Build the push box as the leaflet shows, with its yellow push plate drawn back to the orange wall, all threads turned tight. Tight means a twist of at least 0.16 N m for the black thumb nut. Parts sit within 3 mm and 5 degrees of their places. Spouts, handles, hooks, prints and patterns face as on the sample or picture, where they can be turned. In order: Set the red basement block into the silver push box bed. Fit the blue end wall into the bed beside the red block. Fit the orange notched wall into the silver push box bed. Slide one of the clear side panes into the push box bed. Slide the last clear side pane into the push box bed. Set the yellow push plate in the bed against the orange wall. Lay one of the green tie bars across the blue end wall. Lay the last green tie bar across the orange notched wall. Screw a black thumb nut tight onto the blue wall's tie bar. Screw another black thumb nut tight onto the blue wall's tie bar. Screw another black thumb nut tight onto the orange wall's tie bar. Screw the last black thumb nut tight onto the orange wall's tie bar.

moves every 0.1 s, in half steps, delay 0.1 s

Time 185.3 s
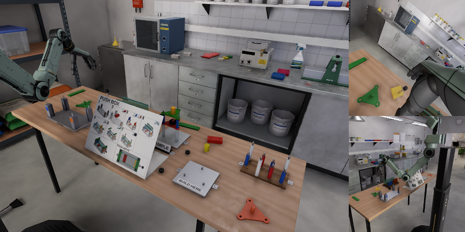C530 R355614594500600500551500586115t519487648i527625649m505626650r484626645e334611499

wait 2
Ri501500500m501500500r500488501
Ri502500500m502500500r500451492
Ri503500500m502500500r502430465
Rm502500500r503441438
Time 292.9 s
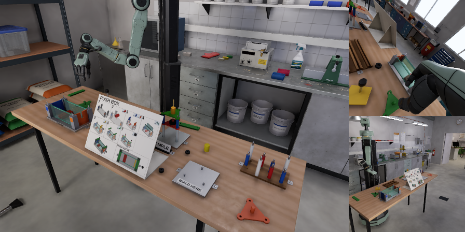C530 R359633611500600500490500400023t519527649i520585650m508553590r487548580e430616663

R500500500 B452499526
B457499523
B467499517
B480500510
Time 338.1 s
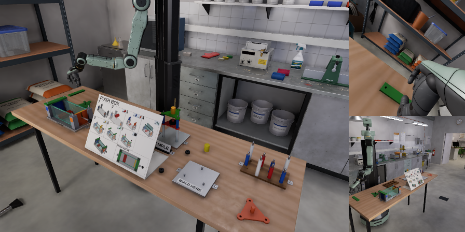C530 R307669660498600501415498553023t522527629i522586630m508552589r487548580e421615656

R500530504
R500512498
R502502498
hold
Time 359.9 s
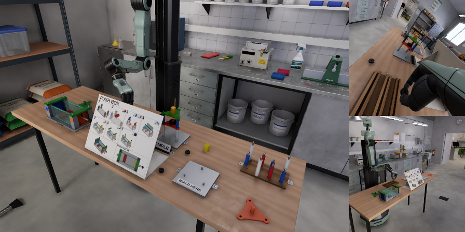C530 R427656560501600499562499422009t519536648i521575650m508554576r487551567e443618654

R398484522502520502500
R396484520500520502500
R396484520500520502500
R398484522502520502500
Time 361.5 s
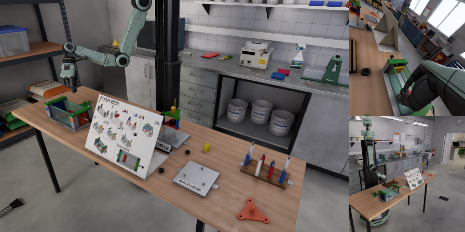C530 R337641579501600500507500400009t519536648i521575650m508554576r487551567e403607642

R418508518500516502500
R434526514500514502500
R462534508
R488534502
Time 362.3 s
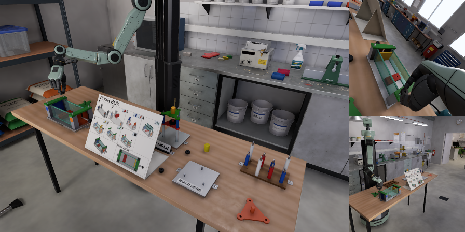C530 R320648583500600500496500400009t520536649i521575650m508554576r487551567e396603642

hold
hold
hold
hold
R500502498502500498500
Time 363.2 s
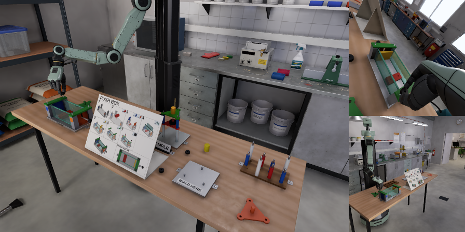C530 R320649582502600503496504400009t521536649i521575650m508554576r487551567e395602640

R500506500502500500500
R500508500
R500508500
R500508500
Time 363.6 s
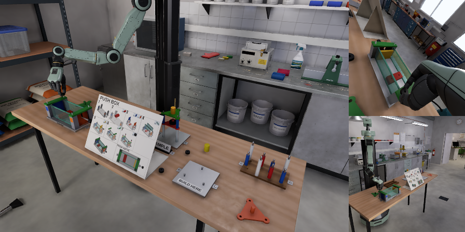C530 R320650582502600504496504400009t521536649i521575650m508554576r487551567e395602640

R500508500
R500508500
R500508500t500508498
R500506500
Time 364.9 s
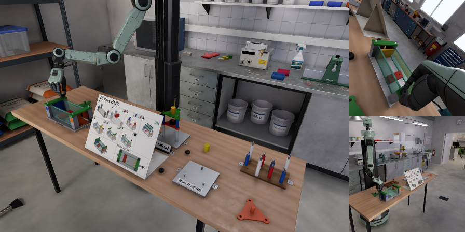C530 R320652582502600504496504400011t520535649i521575650m508554576r487551567e395602640

R500496518490500504500i500501500
R486496526t500496500i499504500m500500501r500500501
R474498532i500502499m500499506r500498506
R482500540t499498500i500497498m500500507r500499506
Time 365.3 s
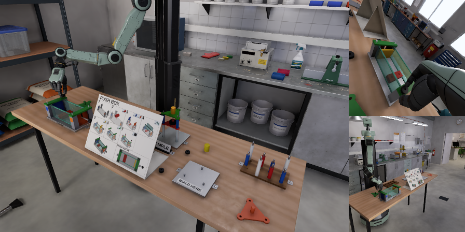C530 R318652586500600500496500400018t520532649i519586651m508554576r487551568e395603643

R504500546i501494498m500500507r500499506
R534500532i501492499m500500505r500499506
R556500508i501492499r500499505
R550498474m499500503r500499504
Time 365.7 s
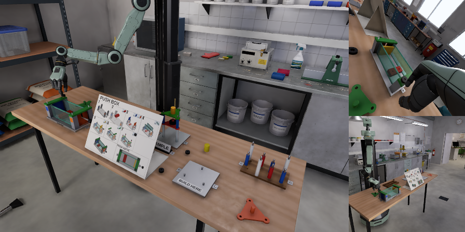C530 R320652593500600500495500400016t519531649i520579649m508554585r487549577e400606647

R522498454
R486502458i500502501m500500502
R462504474m500500502
R454500500i499503501
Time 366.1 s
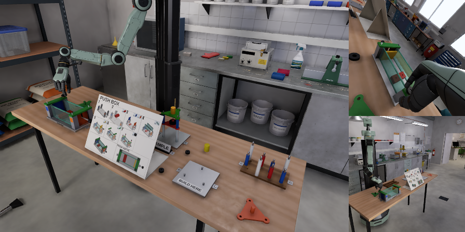C530 R324652586500600500496500400015t519531649i521578649m508553587r487548579e400606644

R460500524m500499501
R482500542m500499501
R508500548i500495499
R536500534
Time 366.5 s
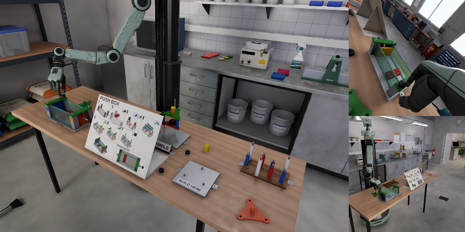C530 R316651590500600500496500400019t519531649i519586651m508553589r487548579e395603645

R554502510i500495499
R546502476
R520500454
R488502458i499502501
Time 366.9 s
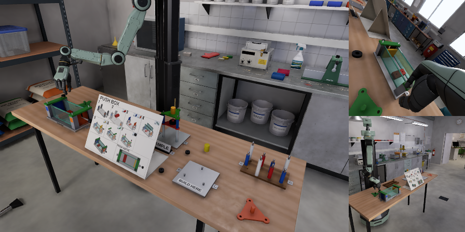C530 R325651590500600500496500400014t519531649i521577649m508552589r487548579e401607645

R462502474i499503501
R454502500i499504501
R460502524
R482500542
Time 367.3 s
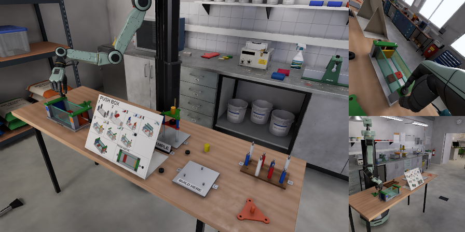C530 R318652585501600500497500400018t519531649i520584651m508553589r487548579e394602643

R506500550i500496499
R536502534
R554504510i501495499
R544504476
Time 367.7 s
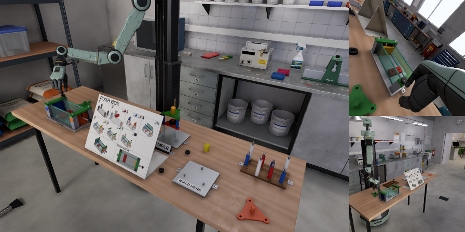C530 R321651593500600499496499400016t519531649i520579650m508552589r487548579e400606647

R518502456i500501500
R486500458
R464502474
R452502504i498504501
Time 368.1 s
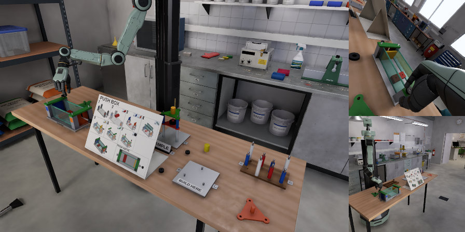C530 R324652586500600500496500400015t519531649i521578649m508552589r487548579e400606644

R452506518i498504501
R464508482
R484504440
R516498460i500499500
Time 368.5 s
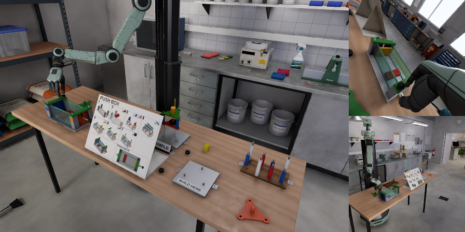C530 R315652582501600500496500400017t519531649i520583650m508552589r487548579e391599639

R544498504i500498500
R552498504
R550502490t506500500
R534504520t508504500
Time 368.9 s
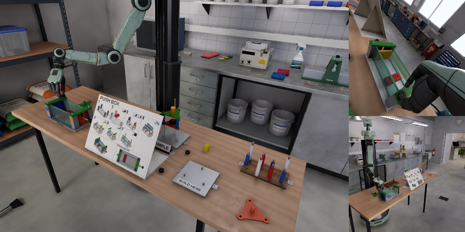C530 R321652580500600500496500400020t513527649i520581650m508552589r487548579e397603641

R514506558t506506499
R484502538t501502500
R460500500t499500500
R452498502
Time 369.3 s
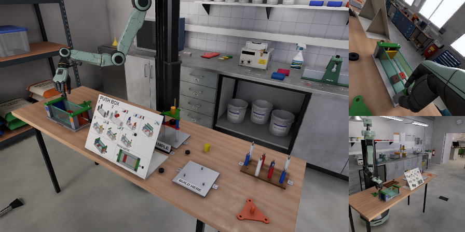C530 R323652585501600500497500400016t521532649i521581651m508552589r487548579e398605643

R448498516
R466502480i500495499
R486500440t499500500i500496499
R516496462i500499499
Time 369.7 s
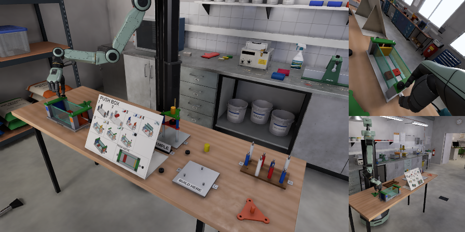C530 R315652584501600500496500400017t520531649i520581651m508552589r487548579e392601641

R544498504
R552500502i500501500
R550502486t505501500
R534502520t507504500
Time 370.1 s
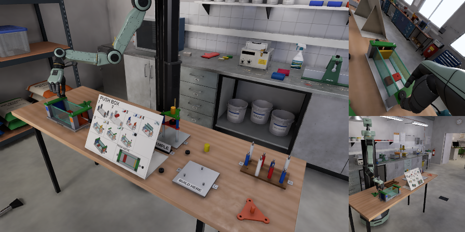C530 R322651579500600500496500400021t515526649i520581650m508552589r487548579e399604640

R512506560t505506499
R482502538t501502500
R460500498t499500500
R452498502
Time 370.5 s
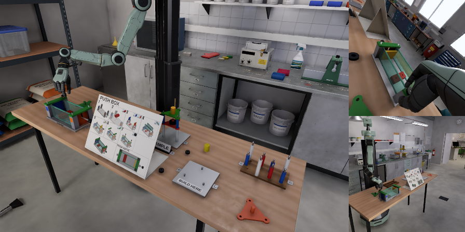C530 R324652586500600500496500400016t521532649i520581650m508553589r487548579e401606644

R452500516
R466502480i499495499
R486500440i500495500
R516496462i500498500
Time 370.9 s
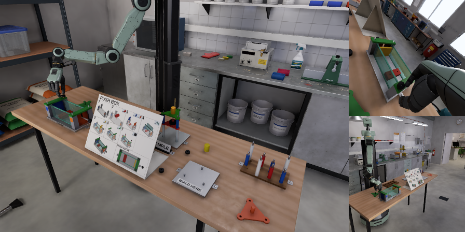C530 R315652584501600500496500400017t520531649i520582650m508552589r487548579e392601642

R544498502i500499500
R552500500i500501500
R550502486i500501500
R534502520t505505500
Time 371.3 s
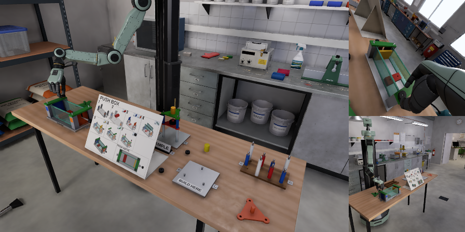C530 R322651579500600500496500400022t515526649i520581650m508552589r487548579e399604640

R512504560t504506499
R482502538t501501500
R460500500
R452500502t499499500
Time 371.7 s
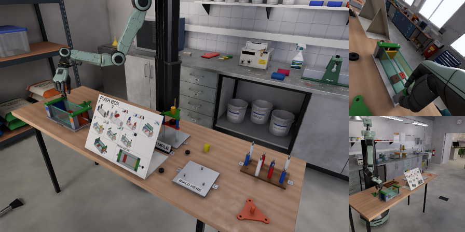C530 R324652586500600500496500400015t521532649i520581650m508552589r487548579e401606644

R450500514
R466502480i499495499
R486500440i499495499
R516498462i500499500
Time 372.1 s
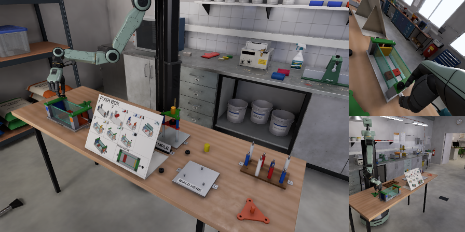C530 R315652582501600500496500400016t520531649i520582650m508552589r487548579e391599639

R540498506
R534504524
R516510520
R502508510
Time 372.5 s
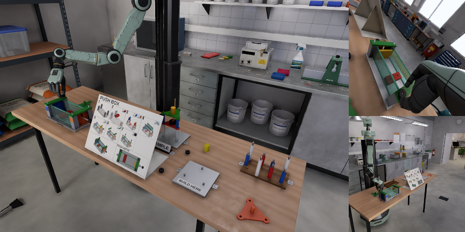C530 R320653582500600500496500400017t519531649i520581650m508552589r487548579e397603642

hold
R498502498
hold
Rt500502500i500499500
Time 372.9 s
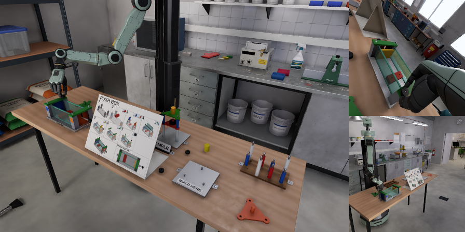C530 R320653582500600500496500400016t520531649i520580650m508552589r487548579e397603642

Rt500505500i500495500
hold
Rt500505500i501494500
Rt500504500i501495500
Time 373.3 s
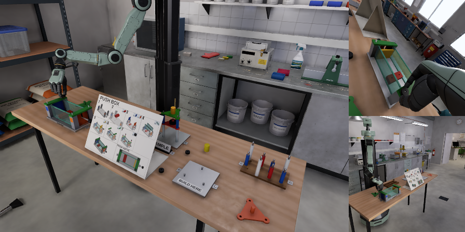C530 R320653582500600500496500400011t520535649i520577650m508552589r487548579e397603642

Rt500504499i501495499
Rt501512496i502487496m500500497r500500497
Rt502520493i503480492m500500496r500500496
Rt502521493i503479492
Rt502522493i503478492m500500496r500500497
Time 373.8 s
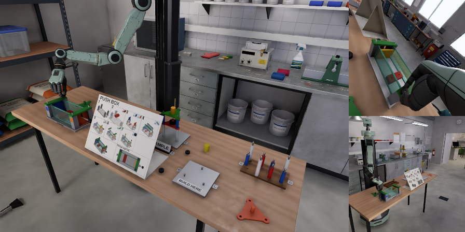C530 R320653582500600500496500400007t520537648i521574650m508553587r487548577e397603642

Rm500500496r500500497
Rm500500496r500500497
Rt503522493m500500496r500501497
R500500500500506500500m500500496r500501497
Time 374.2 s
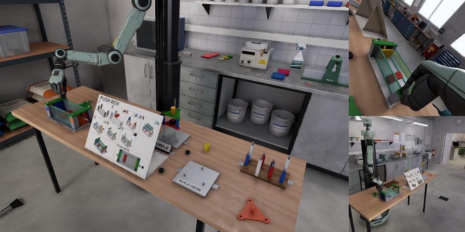C530 R320653582500600500496500400007t519537648i521574650m508553582r487549573e397603642

R500502500500532500500
R500502500500558500500m500500497r500501497
R500500502502570502500
R498500502502570502500t508522493i504479493m500501498r500501498
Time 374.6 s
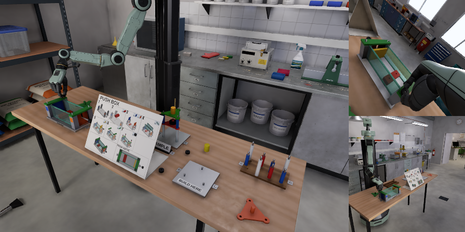C530 R320653582501600499474500404007t516537648i521574650m508553578r487550570e403607643

R496502502500568502500
R496502502500566502500t513522493m500501499r499501499
R498500502500548502500
R502500500500522500500t514523493i501480493
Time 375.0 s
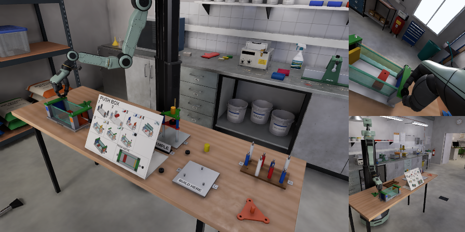C530 R320653583500600499427500432007t513538648i523573650m508554576r486551568e415612644

hold
hold
R504500498502526500500t514522493i503481493
R504502498502552500500
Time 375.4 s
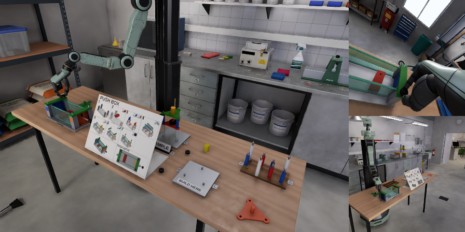C530 R319653583500600499421500438007t514538648i521573650m508554576r486551567e416612644

R504500498500556500500
R504500498500536500500
hold
hold
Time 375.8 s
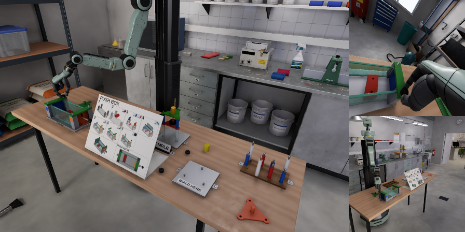C530 R320653583500600499406499466008t517537648i521574650m508554576r486551567e419613642

hold
R502502498502528498500t512523493
R502502498500554498500
R502502498500556500500
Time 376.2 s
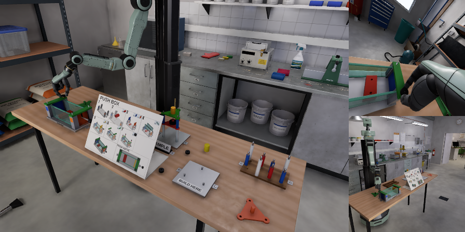C530 R320653583500600500402500479008t517537648i522574650m508554576r486551567e419612640

R502500496502536500500
hold
R500500490500502500500
Rt514522493
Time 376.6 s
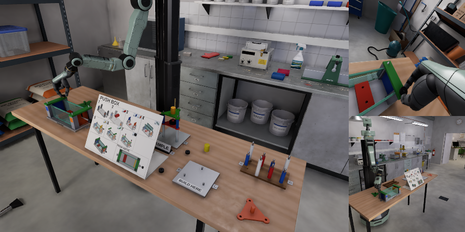C530 R320653584500600500400500501006t517538648i521573650m508554576r486551567e418612638

Rt510516496i502487496
Rt503504499i501496499
R500498490t500499500i500501500
hold
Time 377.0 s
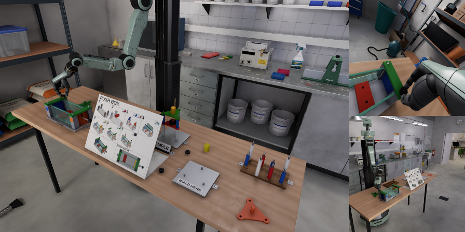C530 R320653584500600500400500501007t516538648i521574650m508554576r486551567e418612638

Rt502500500
R500496496t502500500i500500499
Rt502498500i500502500
Rt503493500i499507500m500500502r500499504
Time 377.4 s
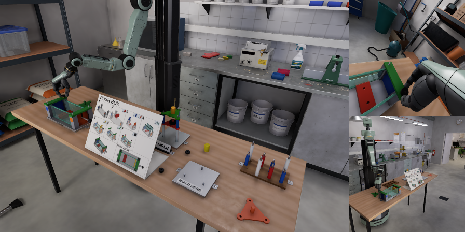C530 R320653583500600500400500501011t516535648i521576650m508554576r486551567e418612638

Rt504491500i499510500m500498508r501497507
Rt502494500i499506500m500499510r501497508
Rt501498500m500499509r500499507
R500500500500498500500m500500506r500500505
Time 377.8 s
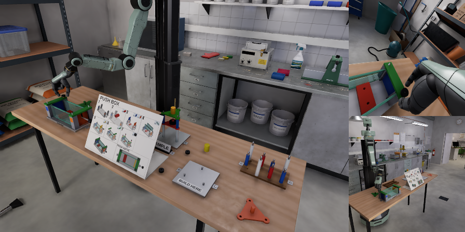C530 R320653582500600500400500501023t519527648i520585650m508552583r487548574e418612638

R500498500500492500500m500500503
R502496500500484500500m500500502r500500502
R502496500500476500500
R500496502500468500500
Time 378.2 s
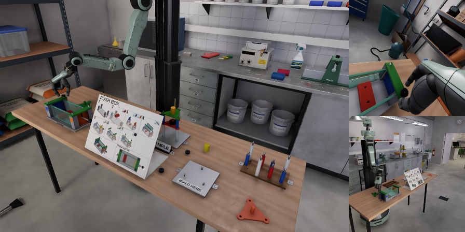C530 R320652582500600500400500492022t519527648i520585650m508552589r486548579e418612639

R500496502500464500500
R500496500500464500500
R500498500500464500500
R500498500500462500500
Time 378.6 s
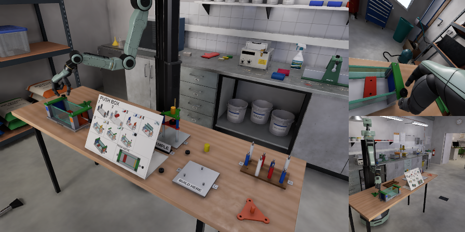C530 R320651582500600500406500465022t519527648i520585650m508552589r486548580e418613642

R500500500498462500500
R500500500498464498500
R500500500500464498500
R498500500500464500500
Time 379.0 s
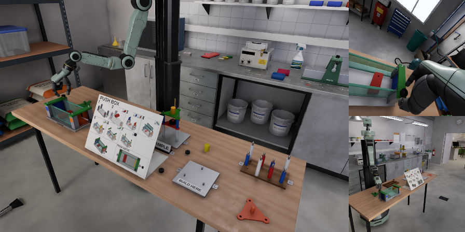C530 R320651582500600500418500442022t519527648i520585650m508552589r486548580e416612643

R500500500500464500500
R500500500500462500500
R500500502500462500500
R500500502500464498500
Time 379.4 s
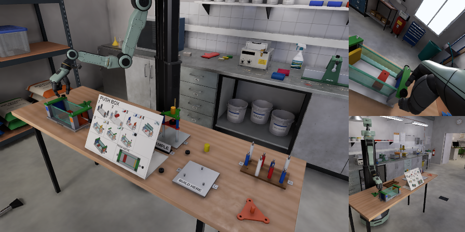C530 R320651582500600500438500421022t519527648i520585650m508552589r486548580e412611644

R500500500498464498500
R500500500498462500500
R500502500500464500500
R500506500500464500500
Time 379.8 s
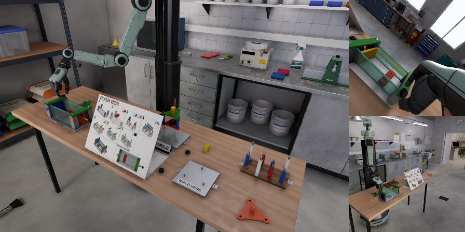C530 R320651582500600500467500406022t519527648i520585650m508552589r486548580e404608643

R500506500500466500500
R500506500500468498500
R498504500500476498500
R500504500500486500500
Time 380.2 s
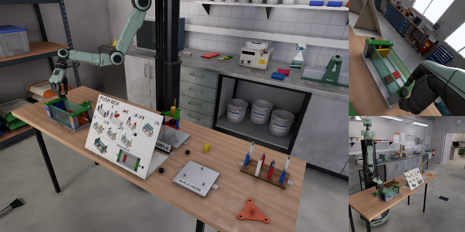C530 R320653582500600500492500400022t519527648i520585650m508552589r486548580e398604642

R502502500500494500500
hold
hold
hold
